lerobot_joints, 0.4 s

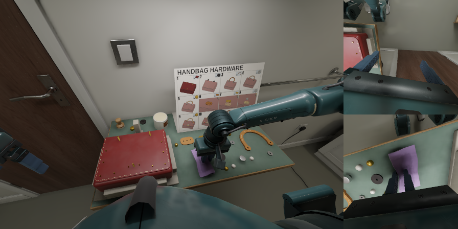R joints 97 53 -119 132 -103 70 -98, 315 -192 22, -1 0 -100, 2 100 0, 16. L joints 114 88 -101 131 -82 99 -145, 306 349 174, 0 1 -100, 16 99 1, 110. Torso joints 348. Base. Head -10 43. Camera 111 -14 481, 72 -13 -68, -18 -98 0
{"right_j1.pos": 97.0, "right_j2.pos": 52.6, "right_j3.pos": -119.2, "right_j4.pos": 132.1, "right_j5.pos": -102.8, "right_j6.pos": 70.1, "right_j7.pos": -98.0, "right_grip.pos": 15, "left_j1.pos": 113.8, "left_j2.pos": 88.0, "left_j3.pos": -101.1, "left_j4.pos": 131.4, "left_j5.pos": -81.5, "left_j6.pos": 99.2, "left_j7.pos": -145.3, "left_grip.pos": 100, "t1.pos": 348.1, "forward.pos": 0.0, "left.pos": 0.0, "turn_left.pos": 0.0, "pan.pos": -10.1, "tilt.pos": 43.0}

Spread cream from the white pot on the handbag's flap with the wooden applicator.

{"right_j1.pos": 97.0, "right_j2.pos": 52.6, "right_j3.pos": -119.2, "right_j4.pos": 132.1, "right_j5.pos": -102.9, "right_j6.pos": 70.1, "right_j7.pos": -98.0, "right_grip.pos": 32, "left_j1.pos": 113.8, "left_j2.pos": 88.0, "left_j3.pos": -101.1, "left_j4.pos": 131.5, "left_j5.pos": -81.5, "left_j6.pos": 99.2, "left_j7.pos": -145.3, "left_grip.pos": 100, "t1.pos": 348.1, "forward.pos": -0.1, "left.pos": -0.1, "turn_left.pos": 0.0, "pan.pos": -10.1, "tilt.pos": 43.0}
